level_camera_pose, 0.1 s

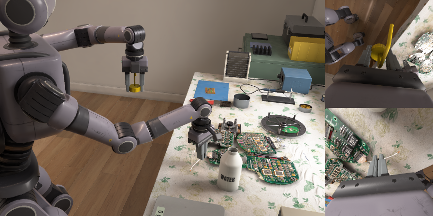R 168 696 977, 10 99 5, -72 11 -68, 5. L -94 487 1118, -1 100 0, 99 1 12, 43. Camera 743, 1 46 89, 100 -3 0
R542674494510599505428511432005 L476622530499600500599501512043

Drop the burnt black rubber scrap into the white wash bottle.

R542673494514599507428515432007 L476622529499600500599501512033
